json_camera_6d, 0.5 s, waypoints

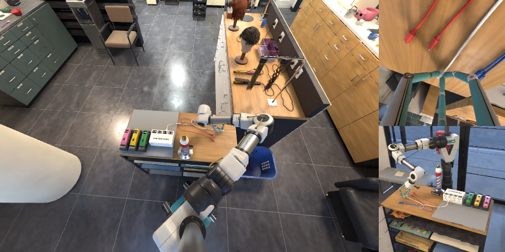R 262 30 1134, 56 45 69, 19 -89 42, 5, tips 0 -12 199, 5 5 198, -6 5 198. Base. Head -42 60. Camera 1026, 0 -49 -87
{"arm": {"position": [0.262, 0.030, 1.134], "rotation": [-0.804, 0.105, 0.585, 0.191, -0.886, 0.422], "gripper": 0.005, "thumb": [0.000, -0.012, 0.199], "index": [0.005, 0.005, 0.198], "middle": [-0.006, 0.005, 0.198]}, "base": [0.000, 0.000, 0.000], "head": [-0.734, 1.048]}

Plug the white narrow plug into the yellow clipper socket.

{"arm": {"position": [0.262, 0.013, 1.099], "rotation": [-0.891, 0.004, 0.453, 0.209, -0.883, 0.420], "gripper": 0.000, "thumb": [0.000, -0.001, 0.195], "index": [0.001, -0.002, 0.195], "middle": [-0.003, -0.003, 0.197]}, "base": [0.000, 0.000, 0.000], "head": [-0.733, 1.048]}
